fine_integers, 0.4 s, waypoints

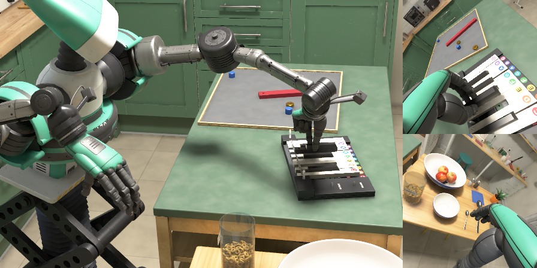R 403 -332 218, 1 0 -100, 100 1 1, 96, tips 15 -12 123, 21 106 124, 4 106 125, -13 107 122, -28 104 102. L 621 258 86, 0 3 -100, 50 -87 -3, 6, tips 15 -37 124, 24 -58 125, 6 -58 125, -10 -42 56, -22 -42 51. Base. Camera 1086 -1215 915, -42 78 -46, 89 45 -4
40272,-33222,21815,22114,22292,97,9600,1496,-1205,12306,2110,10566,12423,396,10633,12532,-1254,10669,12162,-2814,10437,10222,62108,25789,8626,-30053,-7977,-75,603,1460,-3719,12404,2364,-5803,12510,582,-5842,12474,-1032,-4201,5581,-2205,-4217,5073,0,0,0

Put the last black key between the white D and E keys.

40256,-33187,21820,22116,22296,107,9600,1492,-1200,12307,2112,10562,12425,393,10631,12533,-1256,10666,12164,-2815,10434,10224,62648,24097,7223,-30076,-7967,-104,0,1667,-5235,11796,2218,-4980,12222,556,-5180,12160,-1006,-4186,5596,-2152,-4175,5081,3,-11,0
